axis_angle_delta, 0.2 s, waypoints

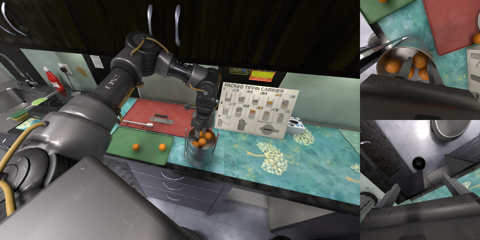R 355 -524 327, 0 0 -100, 0 100 0, 110. L 537 188 150, 0 0 -100, 96 -27 0, 39. Base. Head 33 44. Camera 119 44 658, 61 39 -69, 54 -84 0

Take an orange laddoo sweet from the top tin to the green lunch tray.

right position: 0.0 0.0 0.0
left position: 0.0 0.1 0.1; gripper: 3.4
base: 0.0 0.0 0.0
